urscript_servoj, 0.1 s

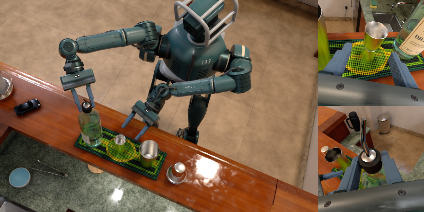R joints 147 -7 118 74 -86 -92 94, 558 -339 1351, 72 51 -47, 58 -81 0, 35. L joints 130 -5 -113 90 61 -45 -87, 523 -182 1156, 77 -44 -46, -49 -87 1, 65. Torso joints 380. Base. Camera 1052 -78 2335, -50 -1 -87, -21 97 11
servoj([2.5613, -0.1147, 2.0586, 1.2854, -1.4985, -1.6006, 1.6380]) # right
rq_move(174) # right
servoj([2.2620, -0.0862, -1.9766, 1.5715, 1.0710, -0.7799, -1.5194]) # left
rq_move(105) # left
set_torso([0.380])
set_base([0.000, 0.000, 0.0000])

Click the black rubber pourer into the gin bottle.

servoj([2.5138, -0.0919, 2.0608, 1.2600, -1.5127, -1.5981, 1.6457]) # right
rq_move(220) # right
servoj([2.2545, -0.0948, -1.9796, 1.5523, 1.0811, -0.7738, -1.5338]) # left
set_torso([0.379])
set_base([0.000, 0.000, -0.0001])
